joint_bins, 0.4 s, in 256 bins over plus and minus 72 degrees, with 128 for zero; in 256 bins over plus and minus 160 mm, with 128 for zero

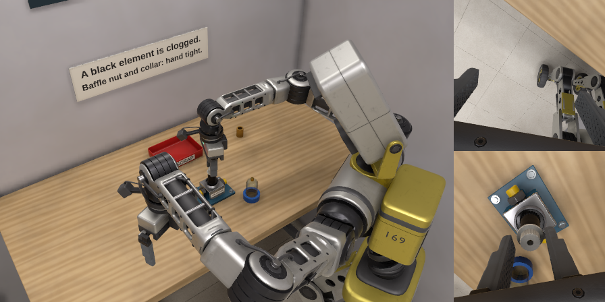R joints 99 6 -95 70 -80 89 -164, 491 14 113, 0 0 -100, 74 -67 0, 35. L joints -5 118 21 104 121 -96 22, 353 391 255, 0 0 -100, 0 -100 0, 110. Torso joints 367. Base. Camera -87 854 1047, 40 -65 -65, -85 -53 1

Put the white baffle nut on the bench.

129 128 126 128 130 127 187 81 128 128 128 128 128 128 128 255 128 128 128 128
